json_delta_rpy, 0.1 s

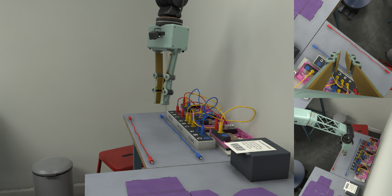R 794 337 162, -11 -8 -99, -49 87 -1, 20. Base. Camera 550 -660 385, 19 96 -21, 98 -19 0

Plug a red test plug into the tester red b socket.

{"arm": {"position": {"x": -6.9, "y": -13.0, "z": -6.5}, "rotation": {"roll": -2.7, "pitch": 3.6, "yaw": 5.4}}}
